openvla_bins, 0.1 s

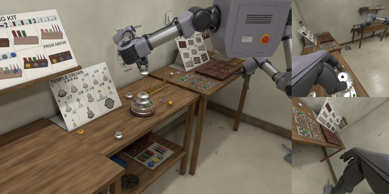R 652 -99 1813, 30 74 60, 11 -65 75, 96, tips 15 -12 123, 26 105 124, 5 106 125, -16 106 122, -40 102 103. L -10 -169 1657, 26 97 4, -71 21 -67, 14, tips 13 -22 124, 21 -57 126, 5 -45 62, -12 -43 56, -28 -41 50. Base. Camera 888, 5 -89 -45

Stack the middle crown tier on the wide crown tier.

128 128 128 128 128 128 255 128 128 128 128 128 128 128 128 128 128 128 128 128 128 128 129 130 129 128 128 128 0 128 128 128 128 128 128 128 128 128 128 128 128 128 128 128 128 128 128
